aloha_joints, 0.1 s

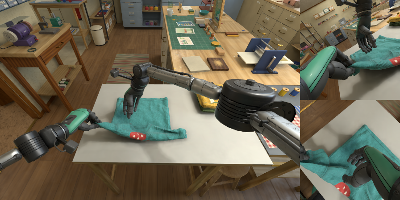R joints 71 2 -87 51 89 -68 33, 472 101 955, -63 13 -76, 75 37 -56, 39, tips 15 20 124, 21 74 125, 4 74 125, -12 75 122, -28 77 109. L joints -26 66 -8 128 11 -20 58, 402 214 980, 34 -31 -89, -89 19 -41, 0, tips 16 -41 124, 22 -52 126, 4 -46 124, -13 -47 122, -28 -49 109. Torso joints 394. Base. Head 0 46. Camera 87 0 1453, 69 0 -73, 0 -100 0
[-0.454, 1.154, -0.135, 2.237, 0.188, -0.355, 1.009, 0.00, 0.016, -0.041, 0.124, 0.022, -0.052, 0.126, 0.004, -0.046, 0.124, -0.013, -0.047, 0.122, -0.028, -0.049, 0.109, 1.247, 0.043, -1.516, 0.895, 1.559, -1.187, 0.574, 0.41, 0.015, 0.020, 0.124, 0.021, 0.074, 0.125, 0.004, 0.074, 0.125, -0.012, 0.075, 0.122, -0.028, 0.077, 0.109, 0.394, 0.000, 0.000, 0.000, -0.001, 0.801]

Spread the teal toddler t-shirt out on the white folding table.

[-0.455, 1.155, -0.134, 2.237, 0.188, -0.354, 1.010, 0.00, 0.021, -0.083, 0.099, 0.018, -0.025, 0.113, 0.005, -0.036, 0.118, -0.013, -0.048, 0.122, -0.027, -0.050, 0.109, 1.222, 0.001, -1.483, 0.802, 1.611, -1.226, 0.522, 0.41, 0.015, 0.019, 0.124, 0.021, 0.075, 0.126, 0.004, 0.075, 0.125, -0.012, 0.075, 0.121, -0.028, 0.077, 0.109, 0.394, 0.000, 0.000, 0.000, -0.001, 0.801]
